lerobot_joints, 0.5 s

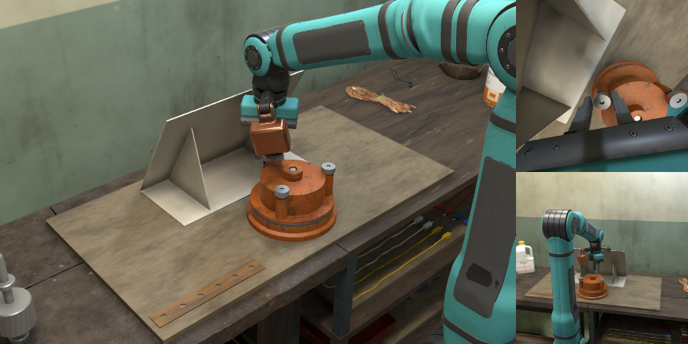R joints 0 -5 119 0 66 -132, 572 1 125, 0 0 -100, -74 -68 0, 35. Camera -312 791 841, 64 -55 -54, -65 -76 0
{"j1.pos": 0.0, "j2.pos": -5.4, "j3.pos": 119.2, "j4.pos": 0.2, "j5.pos": 65.9, "j6.pos": -132.5, "grip.pos": 32}

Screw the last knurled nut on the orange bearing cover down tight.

{"j1.pos": -0.1, "j2.pos": -5.4, "j3.pos": 119.2, "j4.pos": 0.1, "j5.pos": 66.0, "j6.pos": -113.9, "grip.pos": 17}
